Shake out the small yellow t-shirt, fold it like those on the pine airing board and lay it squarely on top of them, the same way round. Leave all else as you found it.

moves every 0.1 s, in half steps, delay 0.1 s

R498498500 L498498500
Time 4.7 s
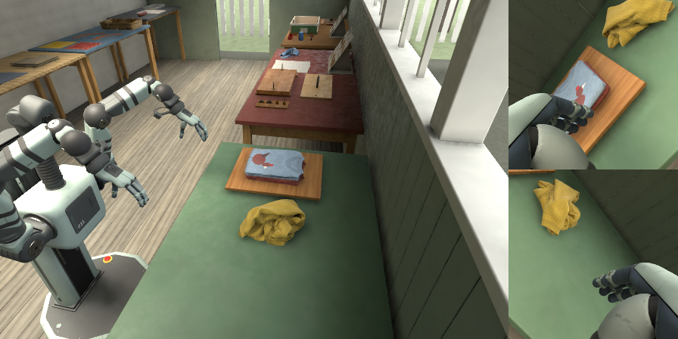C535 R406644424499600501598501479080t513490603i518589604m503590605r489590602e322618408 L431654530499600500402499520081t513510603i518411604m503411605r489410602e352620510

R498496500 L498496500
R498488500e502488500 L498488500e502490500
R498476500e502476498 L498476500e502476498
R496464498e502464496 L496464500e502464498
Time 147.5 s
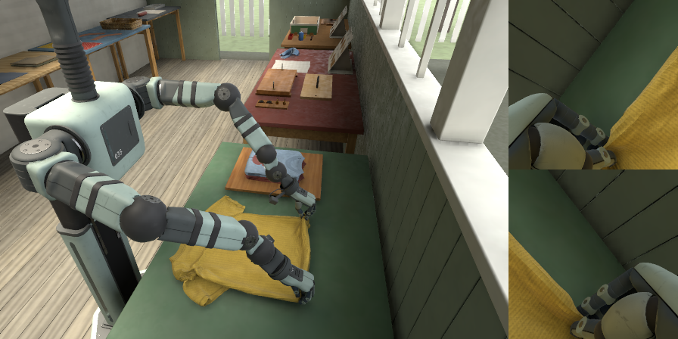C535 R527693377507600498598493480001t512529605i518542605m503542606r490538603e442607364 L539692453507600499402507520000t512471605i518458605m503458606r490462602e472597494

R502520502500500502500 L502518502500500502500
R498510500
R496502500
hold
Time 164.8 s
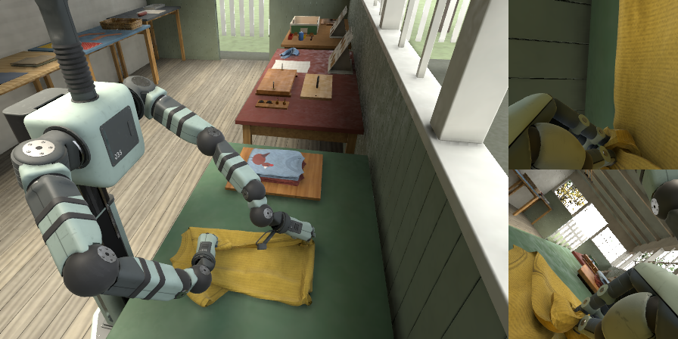C535 R457694421502581559503441580000t511532604i518541605m502541606r489538602e421617342 L537693429533582547409514539000t513470605i518458606m503458606r490462602e459625470

R498500500500500500500
R497498494508500501500 L498496500
R497494486518500500500 L496494498
R496494480522500500500 L496494496
R494494482522500498500t506535480 L496494496t505462479i496524487
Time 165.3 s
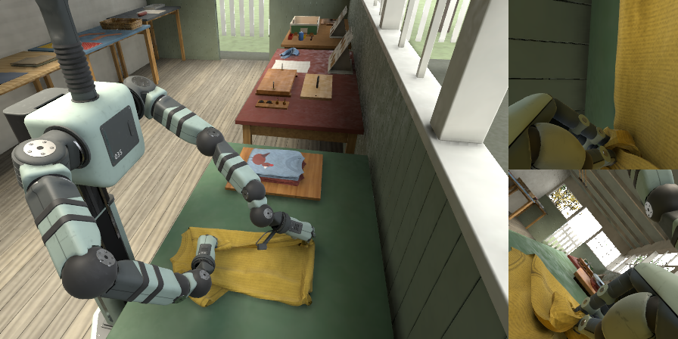C535 R457693419502576564503436576000t511532604i518541605m502541606r489538602e420620342 L537692429533582547409514539000t513470605i518458606m503458606r490462602e459625470

R495496490514500499500t505526488i498486493m502494496r500504500 L496494498t503472487i498515493m501505496r499495501
Rt502507497i499503500m501505499r500509500 Lt501494497i499497499m500491500r499488501
Rt501492500i499508499m501511500r500515500 Lt500510500i500483500m500485500r500482501
Rt502489501i500512500m500512500r500511500 Lt500514500i501482501m500486500r500481501
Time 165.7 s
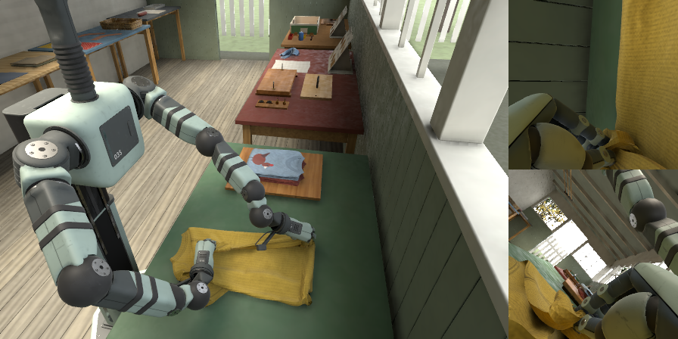C535 R456692417503569572502428569000t511533604i518543606m503543606r489541602e417624341 L537692427533582547409514539000t512470605i517457606m503456605r489457603e459624469

Rt502487501i500514499m500512499r501508500 Lt500516500i500482499m500486500r501489499
Rt501493501i500509500m500506500r500505500 Lt500508500i500493500m500493500r501494499
Rt500498500i500503500m500502500r500504500 Lt500502500
Rt500501500m500499500 Lt500499500i500501500
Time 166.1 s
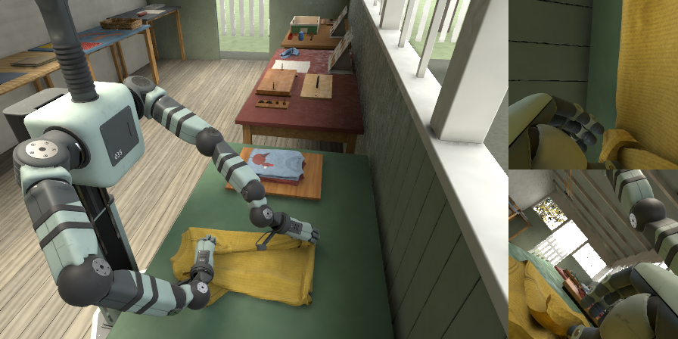C535 R456692417503569572502428569022t513522604i518557605m503557605r490554602e417624341 L537692428533582547409514539032t513483604i518438605m503440605r489440602e459624469

Lr500499500
Rm500499500
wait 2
R495492486496500500500 L491496493498504500500
R493486471494500501500 L484494484496508500500
R492480461490500501500 L478492480494510501500
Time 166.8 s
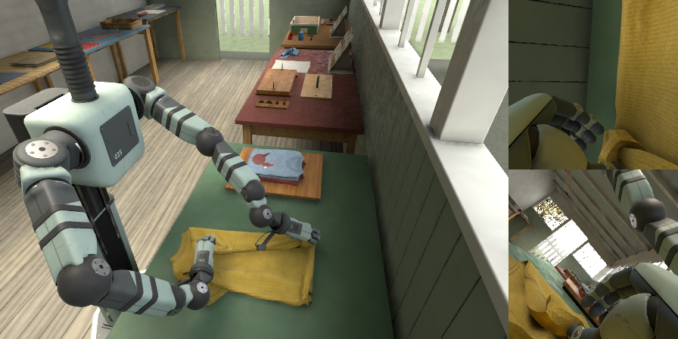C535 R456692415502570571502429570020t513523604i518556605m503556605r489556602e416623341 L536692427533582546410514540031t513482604i518439605m503439605r490439602e459624469

R490478459488502501500 L476490482490512501500
R492474459484510502500 L475486492486510505500
R494472460480516504500e464448465 L476482502487506507500
R496468462476520504500 L475476509485504510500
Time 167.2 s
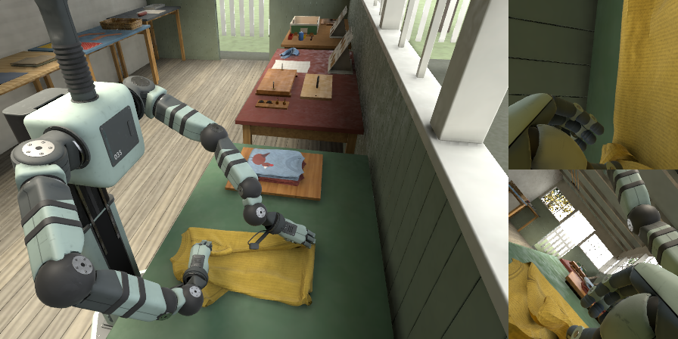C535 R455688406504576565506435576020t513523604i518556605m503556605r489556602e413614335 L532690422535586538413515546031t513482604i518439605m503439605r490439602e462624476

R496468464476522504500 L473472511483504512500
R499470468476522504500 L473468513481504514500
R503470474476520504500 L473464513483504512500e507508550
R506472479480518504500 L473464511485502512500e504508542
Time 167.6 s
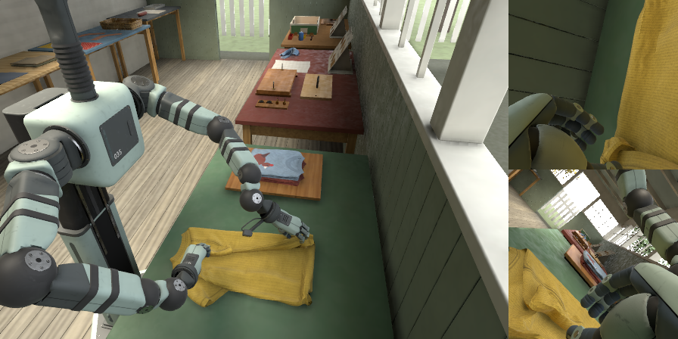C535 R455682397510587549520450584020t513523604i518556605m503556605r489556602e403603328 L526685423529592526413514547031t513482604i518439605m503439605r490439602e466623488

R507476485482516504500 L475464513485502510500
R507480491484514504500 L481466510489502507500
R506482495488512503500 L483474508491502507500
R504488500492506501500 L488486505
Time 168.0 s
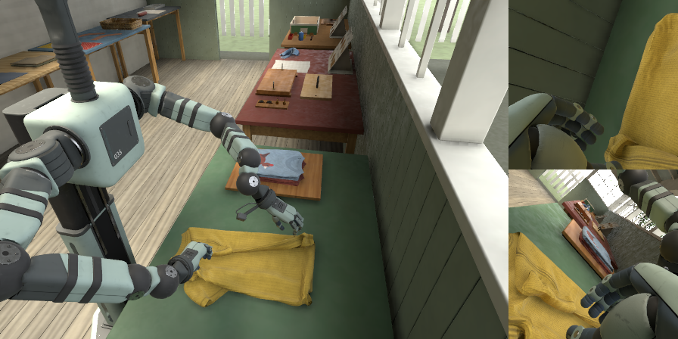C535 R456677393513593535532463587020t513523604i518556605m503556605r489556602e397597326 L521677425523596516413513548031t513482604i518439605m503439605r490439602e467624496

hold
hold
R498500502
hold
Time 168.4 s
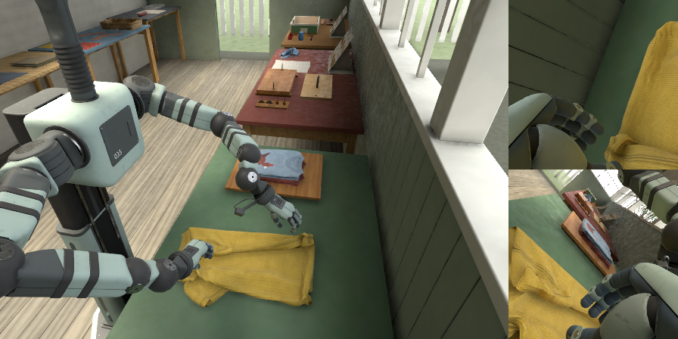C535 R457676392513594531535466587020t513523604i518556605m503556605r489556602e397595326 L520676425521597513413512548031t513482604i518439605m503439605r490439602e467624498

hold
hold
R498498504 L500498500
hold
L498498502
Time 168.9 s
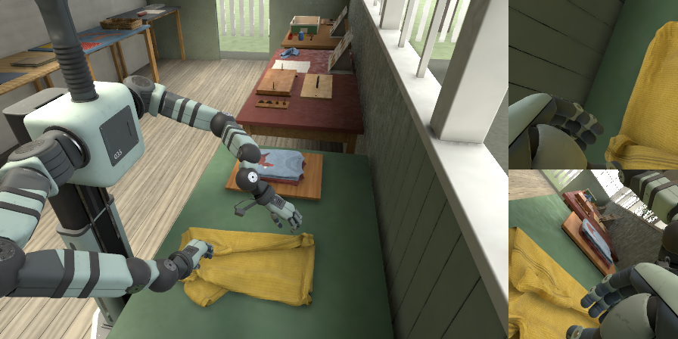C535 R457676392513594532535466587020t513523604i518556605m503556605r489556602e397595326 L520676425521597513413512548031t513482604i518439605m503439605r490439602e467624497

hold
hold
L508500517494496503500t500504500i500496500m500496500r500496500
L519500532490492505500t500507500i500493500m500493500r500493500
L527504544487490507500t500506500
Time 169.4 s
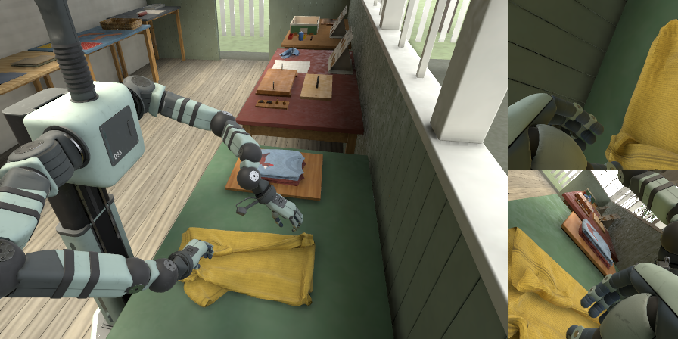C535 R457676392513594532535466587020t513523604i518556605m503556605r489556602e397595326 L521676427519597511412512545034t513484604i518437605m503437605r490437602e467624498

L531508549483488508500e496508539
L533514549481488508500e492514539
L533520545479486508500
L530524539479486510500
